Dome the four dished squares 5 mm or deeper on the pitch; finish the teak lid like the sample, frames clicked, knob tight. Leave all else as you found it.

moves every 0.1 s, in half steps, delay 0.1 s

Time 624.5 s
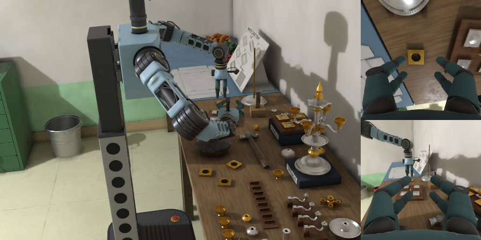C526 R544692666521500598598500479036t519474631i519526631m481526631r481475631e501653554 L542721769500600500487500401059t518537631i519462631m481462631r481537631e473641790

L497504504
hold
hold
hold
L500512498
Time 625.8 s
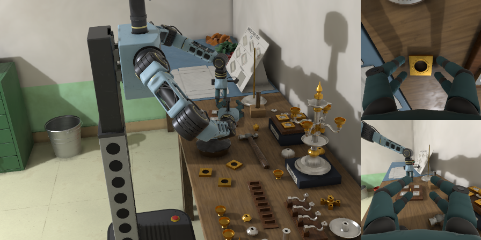C526 R544692666521500598598500479036t519474631i519526631m481526631r481475631e501653554 L542734771500600500487500401059t518537631i519462631m481462631r481538631e475646787

hold
Lt500495500i500505500m500505500r500495500
hold
Lt500495500i500505500m500505500r500495500
Lt500495500i500505500m500505500r500495500
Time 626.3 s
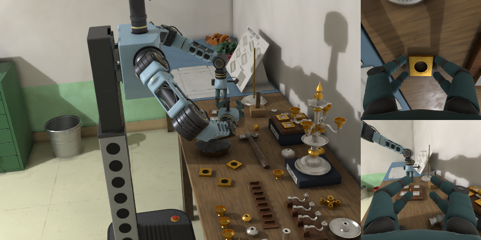C526 R544692666521500598598500479036t519474631i519526631m481526631r481475631e501653554 L542734771500600500487500401052t518533631i519465631m481466631r481534631e475646787

Lt500495500i500505500m500505500r500495500
Lt500495500i500505500m500505500r500495500
Lt500495500i500504500m500505500r500495500
Lt500499500i500501500m500501500r500499500
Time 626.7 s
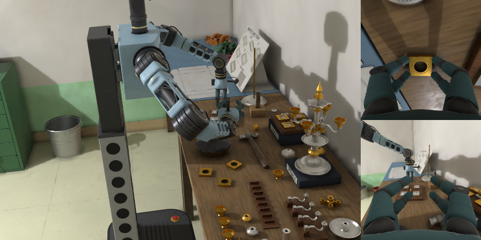C526 R544692665521500598598500479036t519474631i519526631m481526631r481475631e501653554 L542734771500600500487500401042t518528631i519470631m481470631r481529631e475646787

Lt500495499i500509499m500509498r500491498
Lt500494499i500510499m500510498r500490498
Lr500491498
hold
Lt500494499i500509498m500508499r500492499
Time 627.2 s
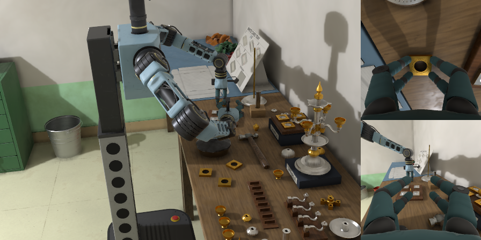C526 R544692665521500598598500479036t519474631i519526631m481526631r481475631e501653554 L542733771500600500487500401033t518524631i519475631m481477630r481523630e475646787

Lt500494499i500509498m500508499r500492499
Lt500494499i500509498m500510498r500491498
L498490498t500494498i500511497m500511497r500489497
L496464497t500493498i500512497m500512497r500488497
L494428487498502500500t500492498i500513496m500514496r500487496e486468514
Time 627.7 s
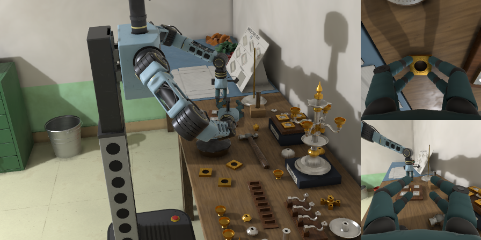C526 R545693665521500598598500479036t519474631i519526631m481526631r481475631e501653554 L542733771500600500487500401029t518522630i519477630m481477630r481522630e475646788

L488396468t500491497i500515495m500515495r500485495e481458518
L479394434500504500500t500490497i500516495m500516495r500484495
L470416399500506500500i500517494m500518494r500483494
L463452376500506500500t500489496i500518493m500519493r500482493
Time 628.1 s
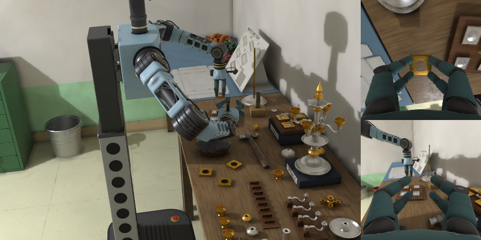C526 R544692666521500598598500479036t519474631i519526631m481526631r481475631e501653554 L541719767500600500486500401029t518522630i519477630m481477631r481522630e472640790

L459488365500506500500t500488496i500520493m500520493r500480493
L463512378498506502500t500487495i500521492m500521492r500479492
L468524400t500486495i500522491m500523491r500478491
L479522434t500485495i500523491m500524491r500477491
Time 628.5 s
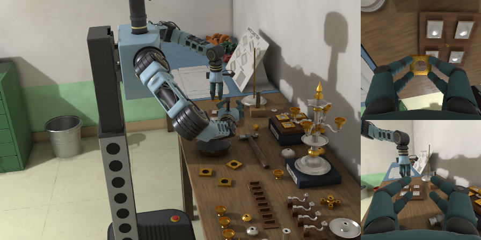C526 R545692665521500598598500479036t519474631i519526631m481526631r481475631e501653554 L534715743501600500482500402029t518522630i519477630m481477631r481522630e474642789

L487514464i500525491m500525490r500475490
Lt500484494i500526489m500526489r500474489
Lt500483493i500527488m500528488r500473488
hold
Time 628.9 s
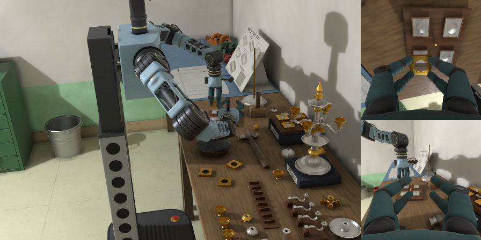C526 R544692665521500598598500479036t519474631i519526631m481526631r481475631e501653554 L533718737500600499481499402029t518522630i519477630m481477631r481522630e477644787

Lt500481493i500529487m500530487r500471487
L498502500t500480492i500530486m500531486r500470486
L500520502502502498500i500532485m500532485r500469485
L500540502t500479491i500533484m500533484r500468484
L500550502t500478491i500534484m500534483r500467483
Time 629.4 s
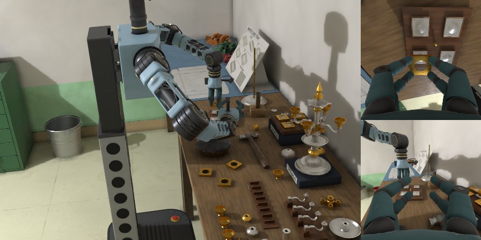C526 R544692665521500598598500479036t519474631i519526631m481526631r481475631e501653554 L533719737500600500481500402029t518522630i519477630m481477631r481522630e477645787

L498546500t500477490i500535483m500535482r500466482e509512491
L498530500i500536482m500536481r500465482
L498514500t500476489i500537481m500537480r500464480
Lt500475489i500538480m500538479r500463480
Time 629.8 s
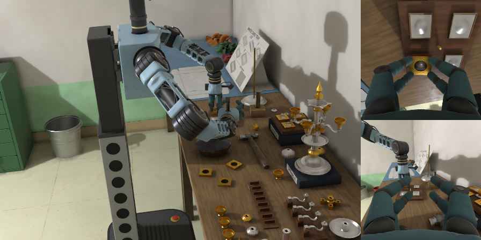C526 R545692665521500598598500479036t519474631i519526631m481526631r481475631e501653554 L533727737500600500480500402029t518522630i519477630m481477631r481522630e478647786

L498500500t500474488i500539479m500539478r500462478
Li500540478m500540477r500461478
Lt500473487i500540477m500541476r500460476
Lt500472487i500541476m500542475
L498498498500498502500t500472486i500542475m500542474r500459475
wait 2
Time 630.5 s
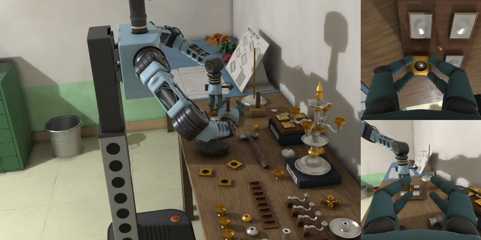C526 R544692665521500598598500479036t519474631i519526631m481526631r481475631e501653554 L533727737500600500481500402029t518522630i519477630m481477631r481522630e479647786

hold
hold
L498504500
L498508500
L498512500
